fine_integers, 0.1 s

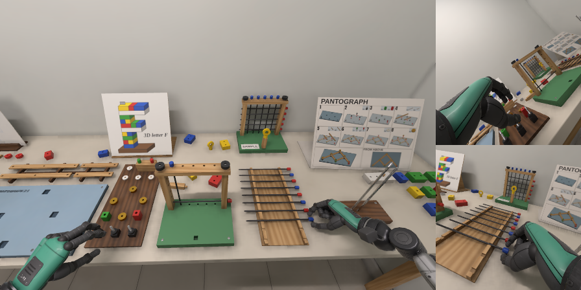R 429 -311 783, 17 51 -85, 97 5 22, 9, tips 15 30 124, 15 64 125, 6 44 74, -10 40 66, -22 39 60. L 320 305 873, 67 -34 -66, -58 31 -75, 36, tips 19 -16 126, 21 -67 126, 4 -67 125, -9 -33 68, -20 -33 62. Base. Head 0 35. Camera 123 0 1354, 77 0 -64, 0 -100 0
42927,-31100,78273,-18870,-20999,-7507,882,1486,2993,12437,1512,6375,12525,615,4375,7443,-987,4038,6587,-2154,3929,5956,31958,30519,87347,-13044,21573,-9701,3577,1926,-1647,12625,2121,-6728,12588,351,-6721,12501,-940,-3297,6761,-1979,-3322,6192,0,0,0,17,6163

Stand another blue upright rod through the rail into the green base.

42924,-31117,78051,-18885,-20996,-7500,911,1479,3001,12439,1490,6434,12529,600,4361,7393,-996,4040,6572,-2134,3937,5952,31951,30517,87348,-13044,21573,-9703,3583,1938,-1635,12626,2122,-6712,12584,354,-6718,12505,-979,-3256,6679,-1884,-3348,6208,6,3,0,25,6166
